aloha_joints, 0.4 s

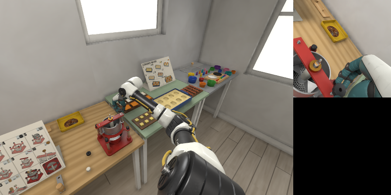R joints 20 55 89 59 -73 -7, 499 -523 237, 0 0 -100, 99 11 0, 19, tips 14 30 124, 24 64 125, 6 64 125, -10 43 56, -22 42 51. Torso joints 445. Base. Camera 38 -82 746, 43 -71 -56, -86 -52 0
[0.356, 0.967, 1.557, 1.032, -1.272, -0.121, 0.20, 0.014, 0.030, 0.124, 0.024, 0.064, 0.125, 0.006, 0.064, 0.125, -0.010, 0.043, 0.056, -0.022, 0.042, 0.051, 0.445, 0.000, 0.000, 0.000]

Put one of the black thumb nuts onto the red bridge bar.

[0.345, 0.953, 1.546, 1.022, -1.255, -0.132, 0.05, 0.015, 0.043, 0.120, 0.023, 0.058, 0.123, 0.005, 0.057, 0.123, -0.011, 0.043, 0.055, -0.021, 0.041, 0.051, 0.445, 0.000, 0.000, 0.000]
